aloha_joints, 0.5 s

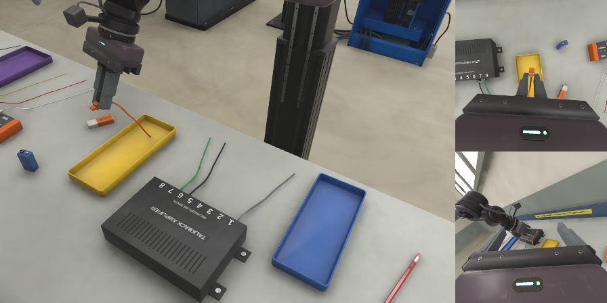R joints -39 56 44 118 -33 32 -95, 483 -323 310, 70 71 -7, 62 -66 -43, 110. L joints 101 -11 -108 63 -66 -5 -24, 588 -137 165, 43 -8 -90, -18 -98 0, 11. Torso joints 790. Camera 947 355 566, -63 -38 -68, -54 84 3
[1.761, -0.197, -1.883, 1.097, -1.147, -0.089, -0.423, 0.10, -0.678, 0.978, 0.773, 2.063, -0.583, 0.560, -1.651, 1.00, 0.790]

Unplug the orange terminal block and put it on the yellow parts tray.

[1.585, -0.261, -2.011, 0.865, -0.963, -0.056, -0.618, 0.00, -0.678, 0.977, 0.774, 2.064, -0.584, 0.561, -1.652, 1.00, 0.790]
